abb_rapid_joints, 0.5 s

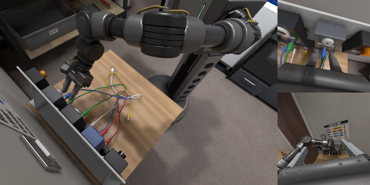R joints 115 40 -52 141 -61 -20 -23, 410 -43 545, 57 82 -7, 81 -58 -8, 110. L joints 107 15 -125 78 -68 -17 7, 718 274 141, 53 37 -77, 56 -83 0, 34. Torso joints 698. Base. Camera 592 605 699, -23 -45 -86, -96 23 14
T_ROB_R: MoveAbsJ [114.8,39.8,-51.5,141.4,-61.1,-19.8,-23.0], vmax, fine, tool0;
T_ROB_R: g_MoveTo 110.0;
T_ROB_L: MoveAbsJ [107.3,14.8,-125.2,78.0,-68.4,-17.2,7.2], vmax, fine, tool0;
T_ROB_L: g_MoveTo 34.3;
Set_torso [697.6];
Set_base [0.0,0.0,0.0];

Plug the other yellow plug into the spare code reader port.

T_ROB_R: MoveAbsJ [114.9,39.8,-51.5,141.5,-61.1,-19.8,-22.9], vmax, fine, tool0;
T_ROB_L: MoveAbsJ [110.2,15.4,-123.5,83.7,-73.1,-16.8,12.3], vmax, fine, tool0;
Set_base [0.2,0.0,0.0];
